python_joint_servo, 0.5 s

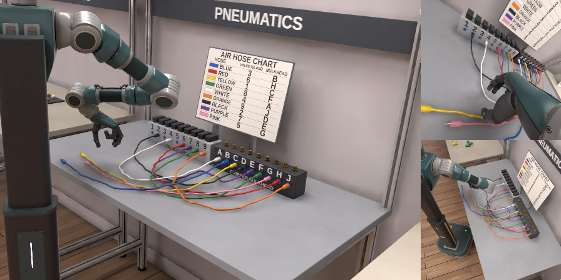R joints 21 53 -68 128 18 -116 146, 303 -237 92, 0 1 -100, 17 -99 0, 44, tips 15 17 124, 23 77 125, 6 76 125, -10 40 66, -21 39 60. Torso joints 893. Base. Camera -1431 -167 714, 91 -25 -32, -24 -97 6
arm.servo_j([0.366, 0.930, -1.181, 2.241, 0.316, -2.029, 2.540])
arm.gripper.move(0.044)
arm.move_thumb(0.015, 0.017, 0.124)
arm.move_index(0.023, 0.077, 0.125)
arm.move_middle(0.006, 0.076, 0.125)
arm.move_ring(-0.010, 0.040, 0.066)
arm.move_little(-0.021, 0.039, 0.060)
torso.move(0.893)
base.move(0.000, 0.000, 0.000)

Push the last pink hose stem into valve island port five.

arm.servo_j([0.523, 0.774, -1.478, 2.127, 0.196, -1.938, 2.446])
arm.move_middle(0.006, 0.077, 0.125)
arm.move_little(-0.021, 0.039, 0.059)
